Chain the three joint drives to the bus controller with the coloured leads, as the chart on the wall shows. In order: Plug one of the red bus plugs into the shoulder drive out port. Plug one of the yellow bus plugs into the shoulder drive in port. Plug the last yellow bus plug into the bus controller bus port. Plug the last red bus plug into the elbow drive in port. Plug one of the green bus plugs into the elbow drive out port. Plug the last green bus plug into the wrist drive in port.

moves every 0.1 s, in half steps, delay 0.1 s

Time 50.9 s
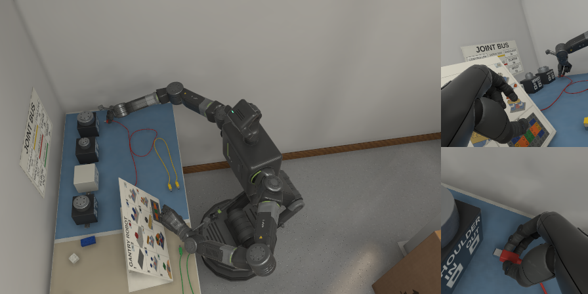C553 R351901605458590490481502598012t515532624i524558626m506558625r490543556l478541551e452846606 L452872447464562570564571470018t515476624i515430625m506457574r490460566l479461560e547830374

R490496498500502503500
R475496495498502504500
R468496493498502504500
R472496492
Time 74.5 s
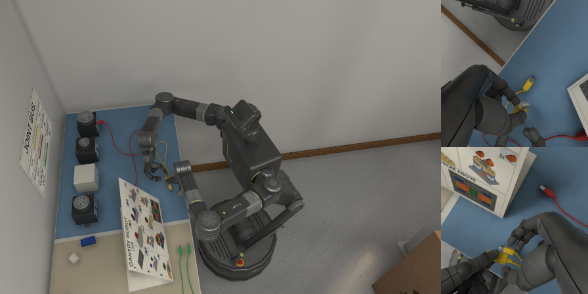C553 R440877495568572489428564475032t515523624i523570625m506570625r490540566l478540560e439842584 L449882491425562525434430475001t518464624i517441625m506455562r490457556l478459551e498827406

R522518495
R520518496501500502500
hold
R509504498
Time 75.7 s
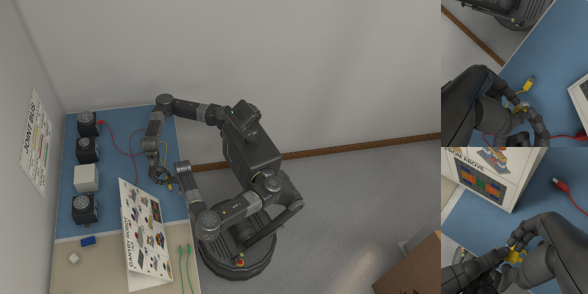C553 R445882494571570489431566472025t515527624i523568625m506565625r490540566l478540560e439846584 L449882491425562525434430475001t517464624i517441625m506455562r490457556l478459551e498827406

Rt500504500i500496500m500495500
Rt500505500i500495500m500495500
Rm500495500
Rt500502500i500496500m500499500
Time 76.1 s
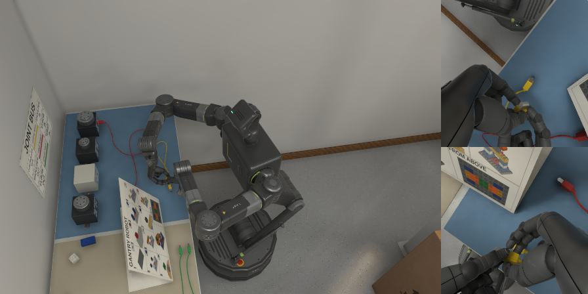C553 R445883494574566489434569469016t515530624i523564625m506560626r490540566l478540560e440847584 L449882491425562525434430475001t517464624i517441625m506455562r490457556l478459551e498827406

Rt500499500i500495500
Ri500495500
Rt500503499i500499500m500497499
Rt500509498i499498499m500495498r500500499l501500499
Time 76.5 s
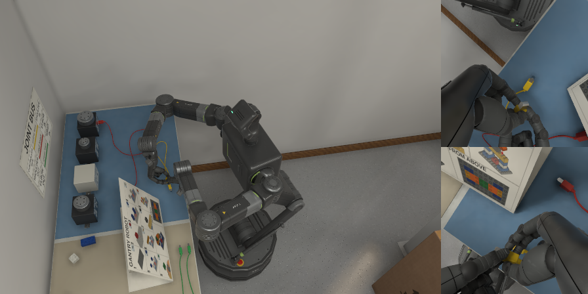C553 R445883494574566489434569469015t515530625i524560626m506560626r490540566l478540560e440847584 L449882491425562525434430475001t517464624i517441625m506455562r490457556l478459551e498827406

Rt501514496i499496497m499493497r500500497l501500497
Rt501515495i499493497m499492496
Rt501514496m499492497r500500497
Rr500500497l500500498
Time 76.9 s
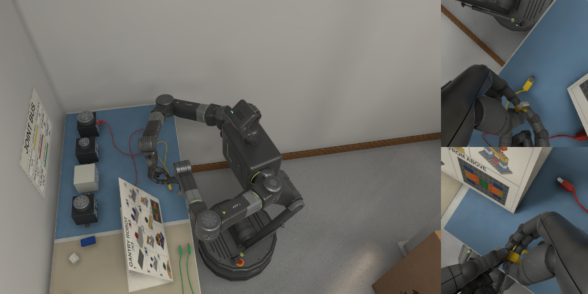C553 R445883494574566489434569469012t515533624i524560625m506558625r490540564l479540557e440847584 L449882491425562525434430475001t517464625i517441625m506455562r490457556l478459551e498827406

Rr500500497l500500498
Rr500500497l500500498
Rr500500497l501501498 Lt501490497i501510497
Lt501500500i500501500
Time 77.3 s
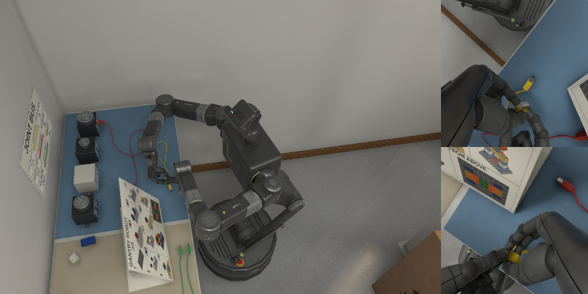C553 R445883494574566489434569469012t515532624i524559625m506558626r490540561l479540555e440847584 L449882491425562525434430475001t517464625i517441625m506455562r490457556l478459551e498827406

Ri499494498r500501497l500501498 L504496499t500501500i500499500
Lt500502500i500499500
Lt500502500i500498500
Rr499501499l500501498 Lt500502500i500498500
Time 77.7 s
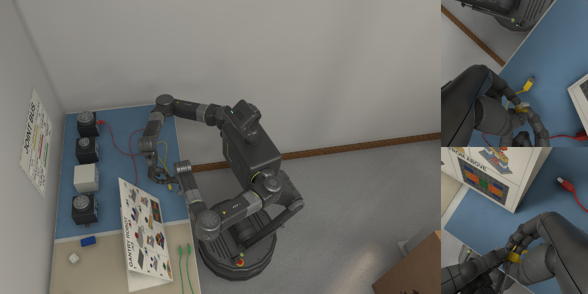C553 R445883494574566489434569469012t515532624i524559625m506558626r490541558l479541553e440847584 L449881491425562525434430475005t517467625i517439626m506455562r490457556l478459551e498827406

L502498499t499508500i499491500m500501504r500501504l500500502
Lt499509500l500501503
Rm500492496r500501499 Lm500500506r500502507l501502506
Lm500500506
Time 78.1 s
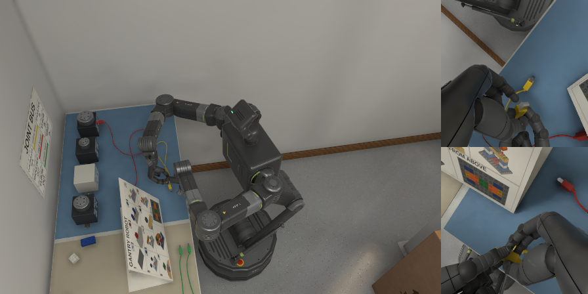C553 R445883494574566489434569469012t515532624i524559625m506558626r490542557l478542551e440847584 L449881491425562525434430475016t516475625i516431626m506456566r490458559l478459553e498827406

Lt499501500i499500500m500500506r500500504l500500503
Lm500500502r500500502l500500502
Lm500500502r500500502l500500502
Lm500500502
Lr500500502
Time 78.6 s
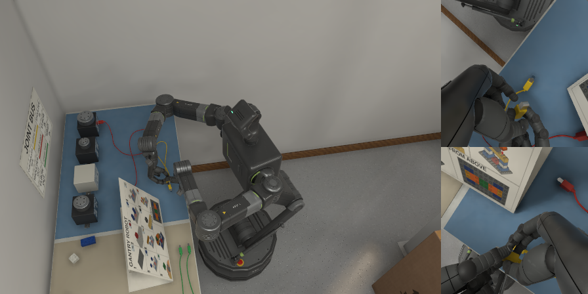C553 R445883494574566489434569469011t515532624i524559625m507558625r490542556l478542551e440847584 L449881491425562525434430475019t515477625i515430626m507456572r490459565l479461559e498827406

Lm500500502r500501501l500500501
L504496499
hold
L506496498
L506496498
R496496508501504502500 L507494496
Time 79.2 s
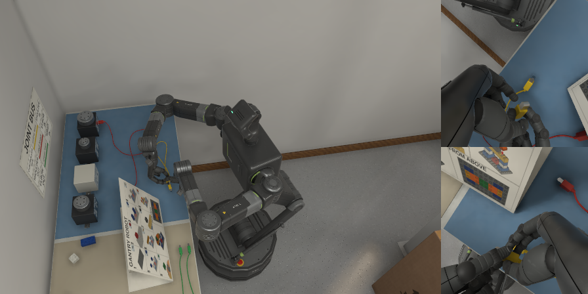C553 R445883494574566489434569469011t515532624i524559625m507558625r490542556l478542551e440847584 L449881491425562525434430475019t515477625i515430626m507456574r490460566l479461560e498826406

R486496524502512506500 L509494498
R475496545503522510500 L509494498
R466496562504530515500 L509492498
R461494572506534516500 L509492498
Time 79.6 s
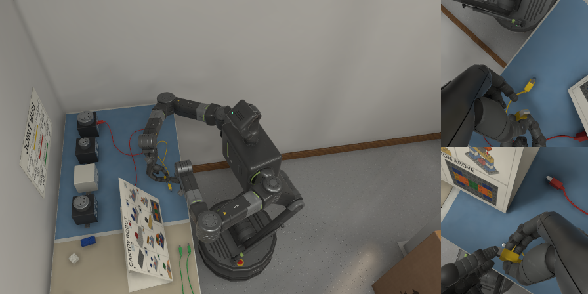C553 R442883498571569484429567476011t515532624i524559625m507558625r490542556l478542551e441846589 L450881491425562525434430475019t515477625i515430626m507456574r490460566l479461560e498826405

R458494574507536518500 L510492497
R458496574507536518500 L509492495
R456496576507536518500 L509492495
R458496574506536516500 L510492497
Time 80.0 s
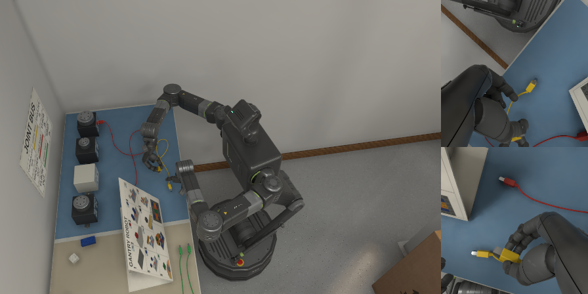C553 R433882512557577472419558497011t515532624i524559625m507558625r490542556l478542551e449843602 L452879490425562525434430475019t515477625i515430626m507456574r490460566l479461560e499825404

R458496574505536519500 L513490497
R458496574505536519500 L512490495
R459494573507536518500 L512490495
R459494573507536518500t500514496i499495499r500501500 L512490495
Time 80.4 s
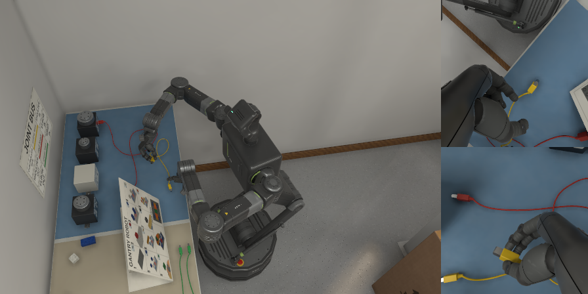C553 R423882527539584462414548519011t515532624i524559625m507558625r490542556l478542551e457841612 L454878490425562525434430475019t515477625i515430626m507456574r490460566l479461560e500824404

R459496573507536518500 L512490495
R458496571505536519500 L512490495
R458496571504536517500 L510492497
R458496571507536518500 L510492497
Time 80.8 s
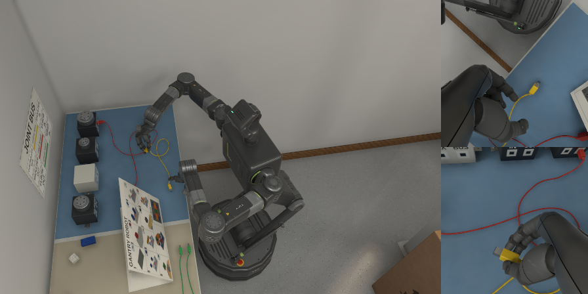C553 R414882542518589459417537543011t515532624i524559625m507558625r490543556l478542551e465840619 L455876489425562525434430475019t515477625i515430626m507456574r490460566l479461560e501823402

R458496571507536518500 L510492497
R460498570507538518500 L512490495
R460498570505538519500 L510492497
R460498570507536518500 L509492495
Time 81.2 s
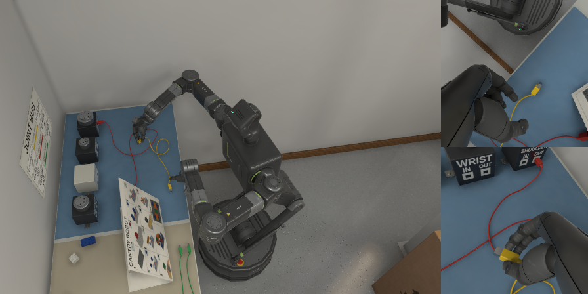C553 R404882556497592460427525564011t515532624i524559625m507558625r490543556l478542551e470839623 L457875489425562525434430475019t515477625i515430626m507456574r490460566l479461560e502823402

R457496570507536518500 L507492496
R457496570507536518500 L509492495
R457498570505538519500 L507494496
R458498569505536519500 L507494496
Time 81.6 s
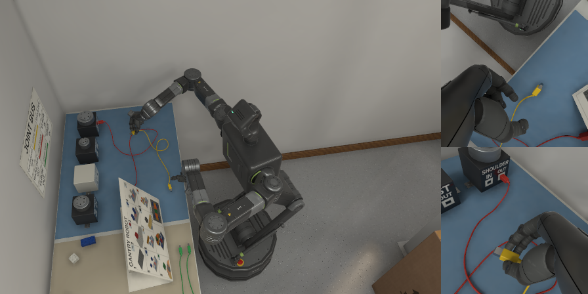C553 R394882571477592467443515581011t515532624i524559625m507558625r490543556l478542551e473838625 L459874488425561525434430475019t515477625i515430626m507456574r490460566l479461560e503822401

R458498569506536516500 L507494496
R458496569506536516500
R457496567507536518500 L506496498
R462498558506532516500 L506496498
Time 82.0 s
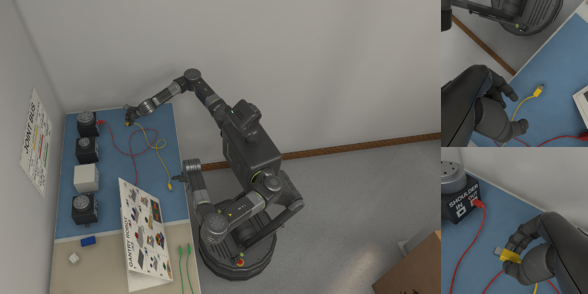C553 R385881586460589478464506593011t515532624i524559625m507558625r490543556l478542551e473839625 L460873488425561525434430475019t515477625i515430626m507456574r490460566l479461560e504821400

R469498547504526515500 L506494498
R482496531503518510500e491498495
R493496514e495496497
Re499498498
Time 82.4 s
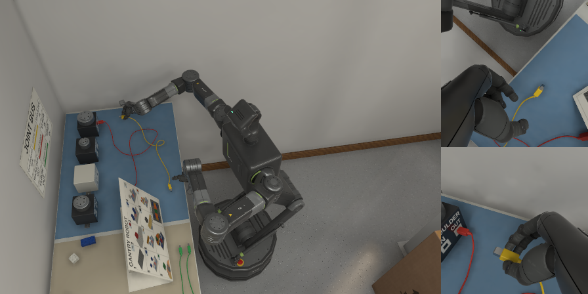C553 R378882596449585489481501598011t515532624i524559625m507558625r490543556l478542551e471840624 L460872488425562525434430475019t515477625i515430626m507456574r490460566l479461560e504821400

L503500497
hold
hold
hold
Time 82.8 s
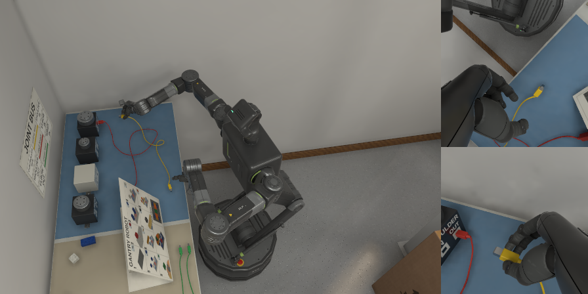C553 R378881597448585490482500598011t515532624i524559625m507558625r490543556l478542551e470839623 L460872488425562525434430475019t515477625i515430626m507456574r490460566l479461560e504821400

R486510496500500497500
R468522493501500494500
R453536490504498492500
R449538488504498492500
R446542488502496490500e451514457
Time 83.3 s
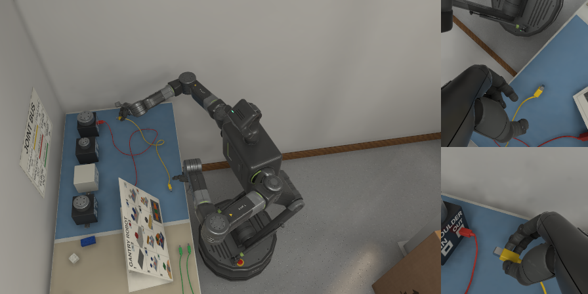C553 R372886596451587490481500598011t515532624i524559625m507558625r490543556l478542551e466842620 L460872488425562525434430475019t515477625i515430626m507456574r490460566l479461560e504821400

R446540488502496490500
R446538488504498492500
R449540488504498492500
R455536490504498492500
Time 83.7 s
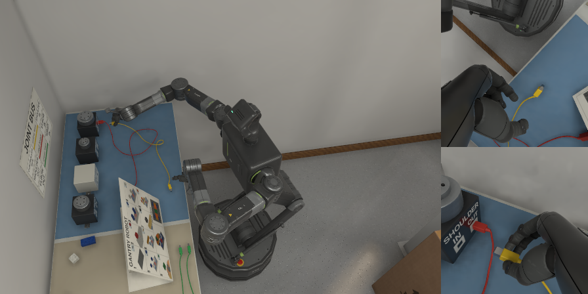C553 R361895594457590491479500598011t515532624i524559625m507558625r490543556l478542551e456845611 L460872487425562525434430475019t515477625i515430626m507456574r490460566l479461560e504821400

R464526494502498493500
R481512495
hold
R503496500
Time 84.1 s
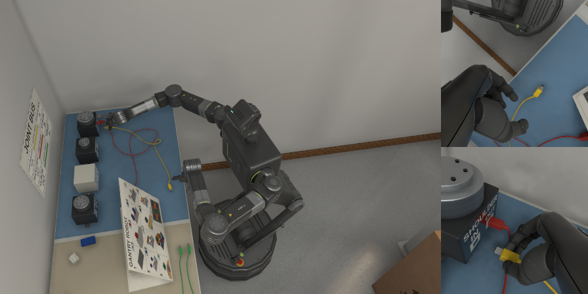C553 R353901592462592491478500598011t515532624i524559625m507558625r490543556l478542551e450848603 L460872487425562525434430475019t515477625i515430626m507456574r490460566l479461560e504821400

hold
hold
hold
hold
R502496499
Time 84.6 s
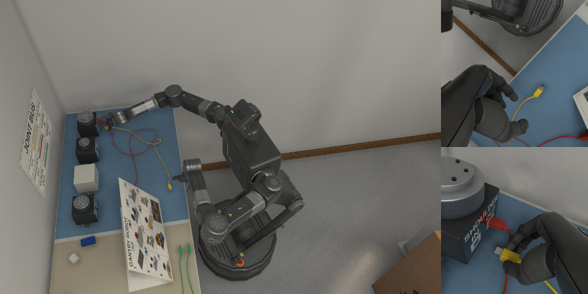C553 R353901592462592492478500598011t515532624i524559625m507558625r490543556l478542551e450848603 L460872487425562525434430475019t515477625i515430626m507456574r490460566l479461560e504821400

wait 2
R486494496
R472494492
R467496489
R475496492
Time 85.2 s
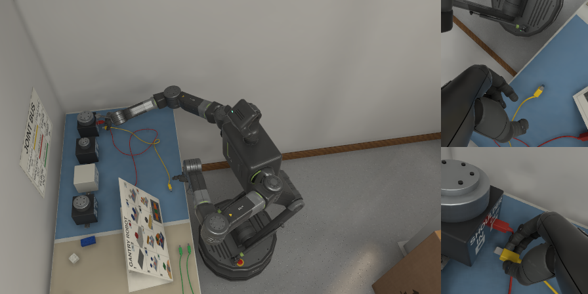C553 R350901592462592492478500598011t515532624i524559625m507558625r490543556l478542551e448848600 L460872488425562525434430475019t515477625i515430626m507456574r490460566l479461560e504821400

R482496497
R486496499501498502500
R490496498
R492496496
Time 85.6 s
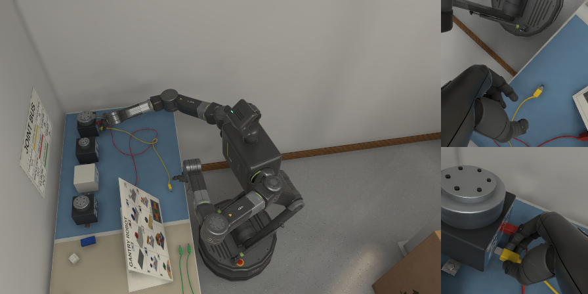C553 R346901591462592492478500597011t515532624i524559625m507558625r490543556l478542551e445849595 L460872487425562525434430475019t515477625i515430626m507456574r490460566l479461560e504821400

hold
hold
hold
R497496497i500496498
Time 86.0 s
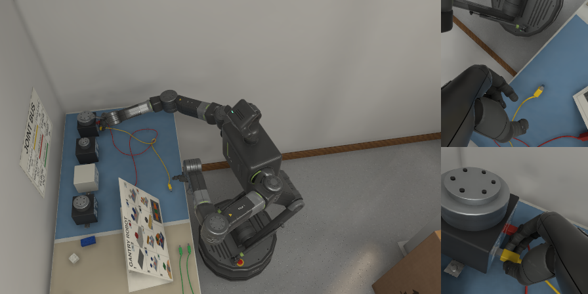C553 R345901591462592492477499597011t514532624i523559625m507558625r490543556l478542551e444849594 L460872488425562525434430475019t515477625i515430626m507456574r490460566l479461560e504821400

R493496495500502500500
R492494494
R492494494
hold
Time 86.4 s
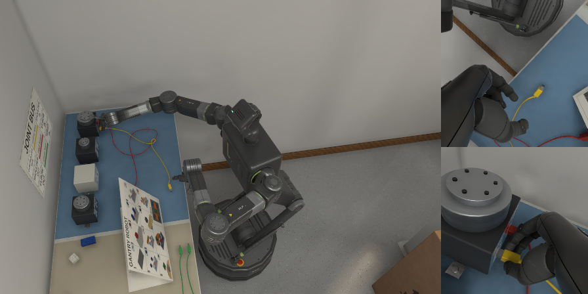C553 R344901591462592492478499598012t513532624i524559625m507558625r490543556l478542551e443849592 L460872488425562525434430475019t515477625i515430626m507456574r490460566l479461560e504821400

hold
R499496496t504515496m499491496
hold
hold
